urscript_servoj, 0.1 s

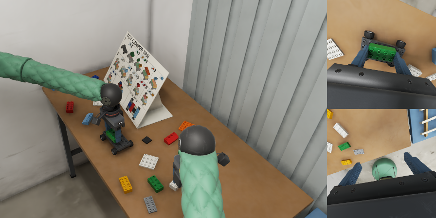R joints 63 36 -63 108 -108 106 -115, 732 -105 256, 0 0 -100, 0 -100 0, 110. L joints 45 60 -61 108 66 -85 -124, 686 384 67, 0 0 -100, -23 97 0, 62. Torso joints 729. Base. Camera 408 -499 993, 38 66 -65, 89 -46 5
servoj([1.0984, 0.6215, -1.1026, 1.8934, -1.8933, 1.8458, -2.0064]) # right
rq_move(0) # right
servoj([0.7814, 1.0508, -1.0726, 1.8795, 1.1568, -1.4791, -2.1595]) # left
rq_move(110) # left
set_torso([0.729])
set_base([0.000, 0.000, 0.0000])

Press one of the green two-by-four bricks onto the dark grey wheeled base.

servoj([0.7768, 1.0567, -1.0803, 1.8711, 1.1551, -1.4620, -2.2278]) # left
rq_move(133) # left
set_base([0.000, 0.000, 0.0001])
